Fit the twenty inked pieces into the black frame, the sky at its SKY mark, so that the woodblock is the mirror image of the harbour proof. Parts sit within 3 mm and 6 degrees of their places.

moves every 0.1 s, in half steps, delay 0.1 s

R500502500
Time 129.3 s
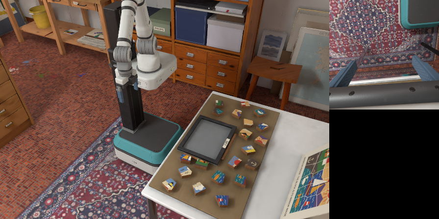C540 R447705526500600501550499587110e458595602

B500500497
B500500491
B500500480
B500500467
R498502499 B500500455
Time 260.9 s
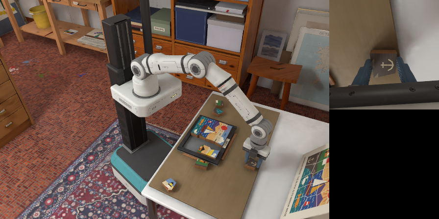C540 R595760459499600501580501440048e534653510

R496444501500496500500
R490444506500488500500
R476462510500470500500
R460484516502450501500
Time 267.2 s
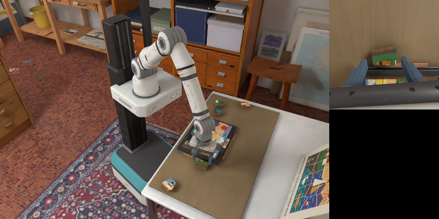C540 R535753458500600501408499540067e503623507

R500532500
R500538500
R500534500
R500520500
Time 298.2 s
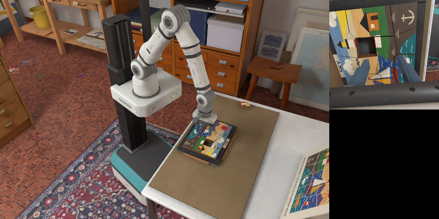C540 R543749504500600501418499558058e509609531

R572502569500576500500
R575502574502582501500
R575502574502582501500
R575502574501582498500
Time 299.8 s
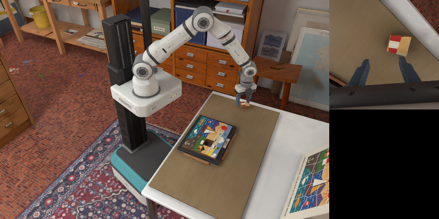C540 R605752564498600500598502521058e541627567

R526508526501528498500
R512504509
hold
R500502500
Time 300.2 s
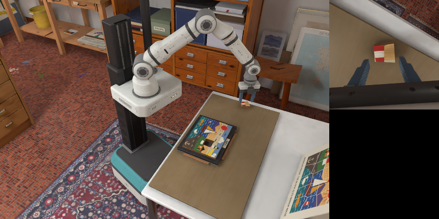C540 R608753567499600500600501508058e543629568

hold
R500504500
R500516500
R500528500500498500500
R500534500
R500530500
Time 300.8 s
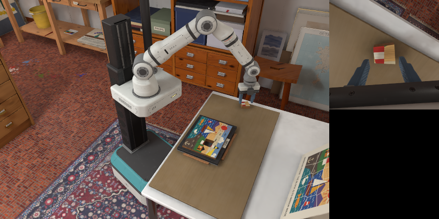C540 R608757567499600500600501509058e545632568

R499518502
hold
hold
R500502500500498500476
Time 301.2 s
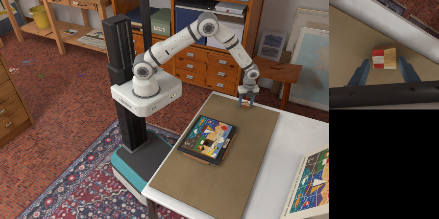C540 R608760568499600500600501509058e546633568

hold
hold
hold
hold
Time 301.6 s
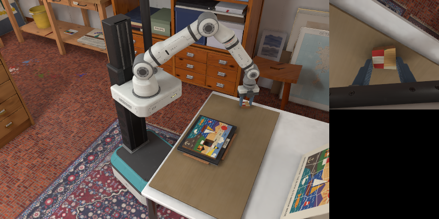C540 R608760568499600500599501510045e546633568

hold
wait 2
R500482500
R499462498
R495448495
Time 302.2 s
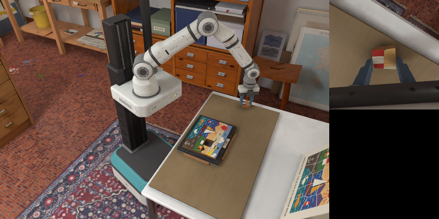C540 R608754567499600500599501510045e544631568

R491448489500496500500
R478464473500490500500
R465484455500484500500
R451498437500478500500
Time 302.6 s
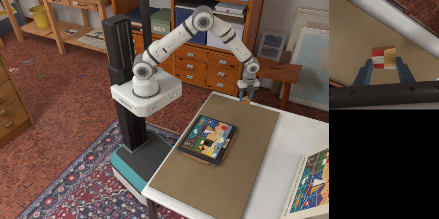C540 R603748560500600500598500519045e538624565

R442502424500472500500
R435502418500470500500
R434502416499470502500
R434502416499468502500
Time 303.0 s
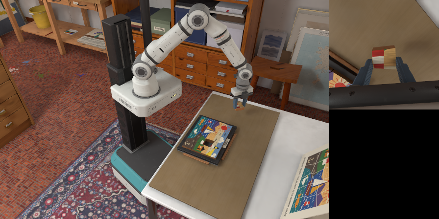C540 R591748545499600500593500537045e532618556

R434502416500468500500
R432502415498470499500
R434502416498470501500
R434502416499468502500
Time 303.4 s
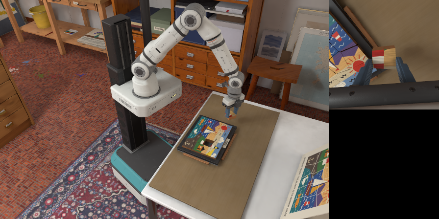C540 R577748527500600500582500558045e525615546

R436502416500468500500
R434504416498468499500
R434506416498470501500
R434510416499470502500
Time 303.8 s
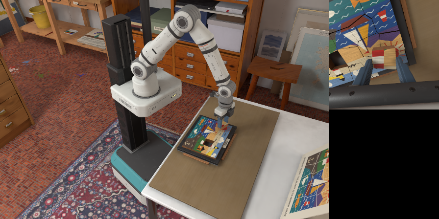C540 R563748509500600500566500575045e518613536

R435512418499470502500
R439512425498472499500
R449512436498476499500
R463510455499482502500
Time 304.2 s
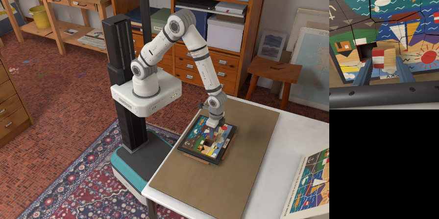C540 R550750494500600501550499587045e512614526

R479508471499488502500
R491504487
R497502495
hold
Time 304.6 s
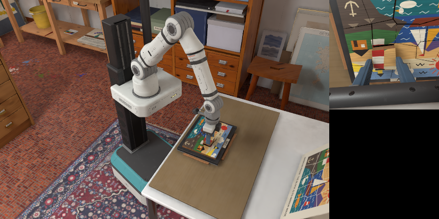C540 R547751490499600500545500589045e511615524

hold
R500506500498500499500
R499510502
R499516502
R500520500
